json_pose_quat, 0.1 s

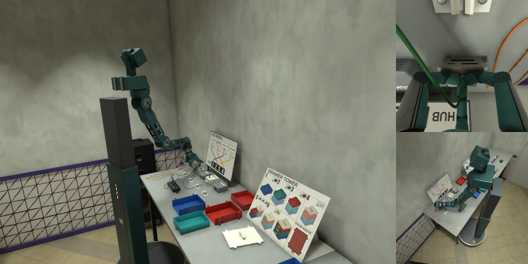R 519 -2 30, 40 -14 -91, 72 66 21, 3, tips 0 -12 136, 11 6 135, -4 2 130. Base. Camera -837 -1586 825, 64 73 -23, 74 -67 -6
{"arm": {"position": [0.519, -0.002, 0.030], "rotation": [0.214, 0.412, 0.885, 0.022], "gripper": 0.003, "thumb": [0.000, -0.012, 0.136], "index": [0.011, 0.006, 0.135], "middle": [-0.004, 0.002, 0.130]}, "base": [0.000, 0.000, 0.000]}

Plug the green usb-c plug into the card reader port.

{"arm": {"position": [0.519, -0.003, 0.029], "gripper": 0.000, "thumb": [0.000, -0.003, 0.131], "index": [-0.002, 0.004, 0.130], "middle": [0.004, -0.002, 0.123]}}
